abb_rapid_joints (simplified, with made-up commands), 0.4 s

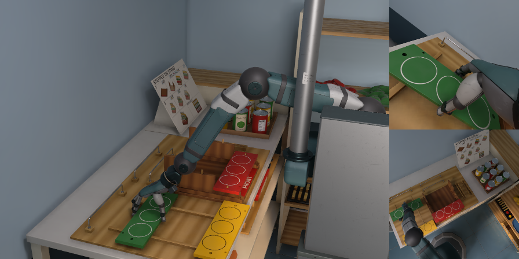R joints -102 70 80 -8 14, -98 646 32, -15 1 -99, -1 100 1, 92, tips 15 -6 124, 21 102 126, 4 101 126. Torso joints 805. Base. Camera -1334 57 969, 86 30 -41, 33 -94 1
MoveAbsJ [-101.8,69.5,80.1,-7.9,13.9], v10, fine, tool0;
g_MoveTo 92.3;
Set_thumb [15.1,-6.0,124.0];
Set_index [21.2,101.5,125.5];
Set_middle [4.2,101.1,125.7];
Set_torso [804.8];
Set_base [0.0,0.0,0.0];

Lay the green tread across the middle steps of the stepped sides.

MoveAbsJ [-101.9,67.7,81.4,-7.0,13.9], v30, fine, tool0;
g_MoveTo 77.0;
Set_thumb [16.2,25.3,125.0];
Set_index [20.2,82.1,128.2];
Set_middle [4.3,93.2,126.4];
Set_base [0.1,0.0,0.0];
